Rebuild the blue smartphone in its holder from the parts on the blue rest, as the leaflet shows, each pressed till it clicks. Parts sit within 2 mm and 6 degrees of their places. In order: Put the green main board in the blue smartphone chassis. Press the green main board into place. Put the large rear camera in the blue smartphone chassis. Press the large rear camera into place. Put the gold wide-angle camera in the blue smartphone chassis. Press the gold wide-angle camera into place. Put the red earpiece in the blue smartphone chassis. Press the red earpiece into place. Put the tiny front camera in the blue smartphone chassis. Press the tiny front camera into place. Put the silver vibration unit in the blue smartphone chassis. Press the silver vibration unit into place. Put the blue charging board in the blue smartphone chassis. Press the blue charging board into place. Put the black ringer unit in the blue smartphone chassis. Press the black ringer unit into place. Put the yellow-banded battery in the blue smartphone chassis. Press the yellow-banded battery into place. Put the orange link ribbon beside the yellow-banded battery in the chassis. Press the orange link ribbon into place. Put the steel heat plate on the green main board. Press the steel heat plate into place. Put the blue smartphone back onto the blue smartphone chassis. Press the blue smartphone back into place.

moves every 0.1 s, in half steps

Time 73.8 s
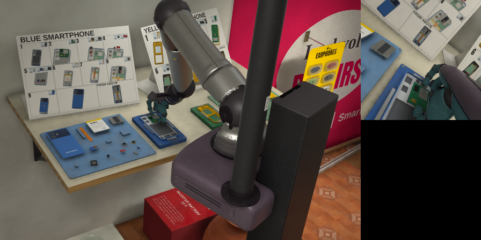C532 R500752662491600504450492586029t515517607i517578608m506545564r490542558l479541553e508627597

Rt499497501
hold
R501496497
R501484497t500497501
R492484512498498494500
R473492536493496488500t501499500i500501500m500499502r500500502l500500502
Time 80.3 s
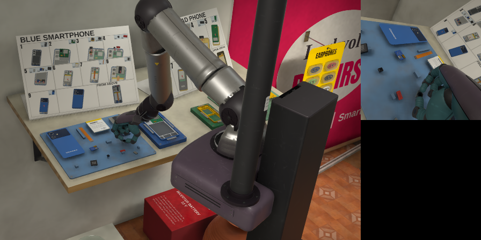C532 R475752625495600502412495547003t518533606i518559609m506544569r490540561l479539555e496621583

R512450525499476503500
R517456540500462504500m500500497r500501498l500501498
R522470554500454504500
R525486561500450504500
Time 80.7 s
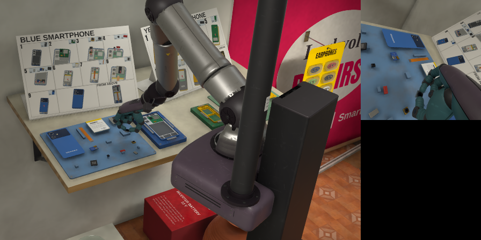C532 R477745632493600501404493527003t518533606i518559608m506544566r490541559l479540553e502617587

R529496564500448504500m500501498r500501499l500501499
R529500564498448505500
R529498566498450507500
R529498566498450507500
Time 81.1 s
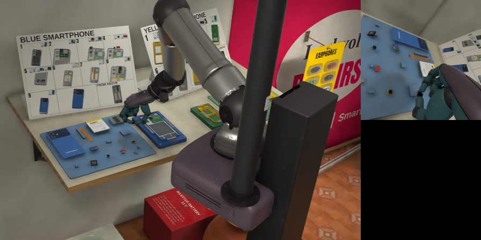C532 R482745643490599498401490498004t518533606i518559608m506545564r490542558l478541552e507624596

R529500566500450506500
R529500566500450504500
R527500565500450504500e530584546
R527502565500450506500e534594545
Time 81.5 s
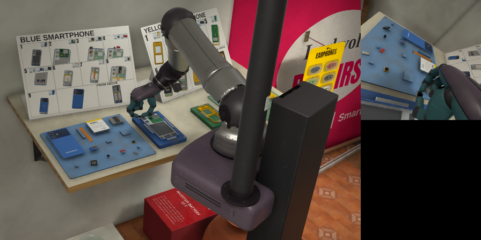C532 R486745654488599494406487470004t518533606i518559608m506545564r490542558l478541552e513636604

R525510561498450507500
R523516549500458504500
R516520530499474503500
R508516514501488502500
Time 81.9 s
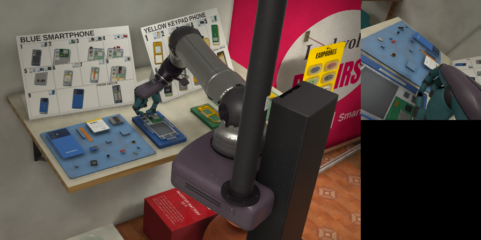C532 R490748662487599491415484450004t518533606i518559608m506545564r490542558l478541552e519652610

R501510504
R500504500
hold
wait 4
R499498496
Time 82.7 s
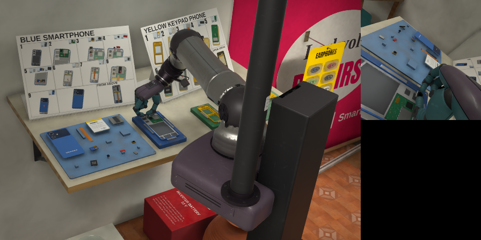C532 R490749662487599491415484449004t518533606i518559608m506545564r490542558l478541552e520654611

hold
hold
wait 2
R501504497
R501512497502498499500
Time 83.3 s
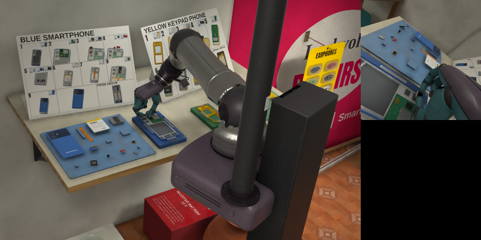C532 R489749662487599491415484449004t518533606i518559608m506545564r490542558l478541552e520654610

R501516497
R502514499
hold
hold
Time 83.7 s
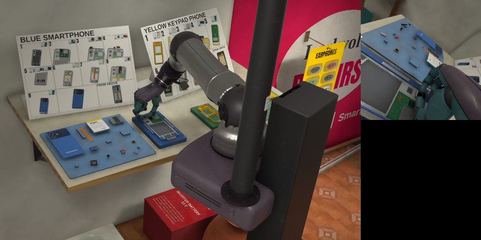C532 R489752662487599492416485449004t518533606i518559609m506545564r490542558l478541552e521656611

Rt500504499i501495497r499501499
hold
hold
R501498497t500502499i500497499
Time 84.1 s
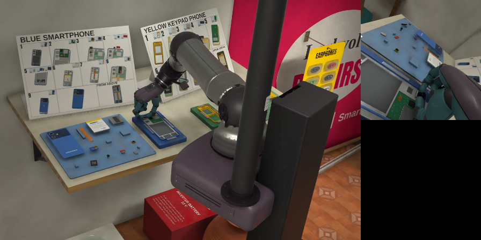C532 R489752662487599492416485449004t518533607i519559608m506545564r490542557l478541552e521656611

Rt500500499i500500501r501499500
Rt500498500i500502500
Rt500496501i500504500
Rt500497500i499505499m500500501r500500501l500500501
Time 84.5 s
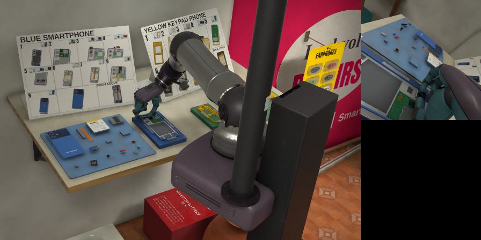C532 R489752662487599492416485449006t518532607i519560609m506545564r491541558l478541552e521656611

Rt500499500i499503500m500499504r500499502l500500502
hold
Rm500499505r500500502
R499494498r500500502l500500502
